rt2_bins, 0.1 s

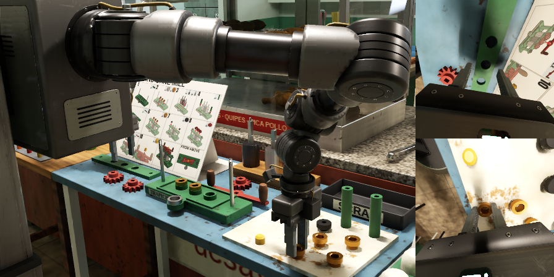R 335 -411 33, 0 0 -100, 100 -3 0, 29. L 473 330 47, 0 0 -100, 100 0 0, 57. Base. Camera -442 -908 557, 69 65 -30, 67 -74 -5

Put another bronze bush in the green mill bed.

0 128 128 132 128 128 128 252 128 128 128 128 128 128 123 128 128 128
